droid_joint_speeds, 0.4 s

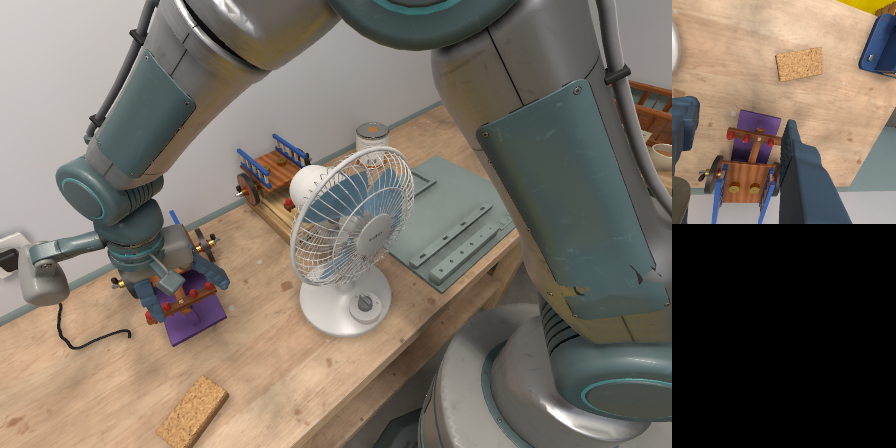R joints -27 30 100 8 41 36, 542 286 199, 9 15 -98, 24 96 17, 90. Torso joints 273. Base. Camera 131 303 658, 49 -52 -70, -75 -66 -4

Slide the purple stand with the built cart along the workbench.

done
